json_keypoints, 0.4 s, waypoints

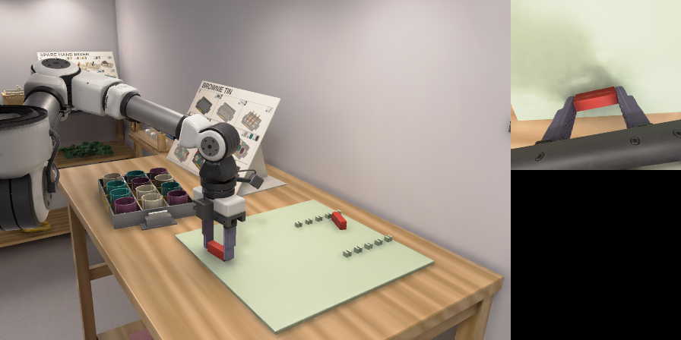R 600 52 27, 0 0 -100, 17 -99 0, 56. Base. Camera 218 -647 467, 53 79 -32, 84 -55 3
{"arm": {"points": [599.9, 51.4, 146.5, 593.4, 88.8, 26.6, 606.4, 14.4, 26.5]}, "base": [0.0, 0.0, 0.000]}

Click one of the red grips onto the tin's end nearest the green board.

{"arm": {"points": [599.6, 51.5, 168.6, 594.2, 84.8, 48.7, 605.5, 18.5, 48.6]}, "base": [0.1, 0.0, 0.000]}
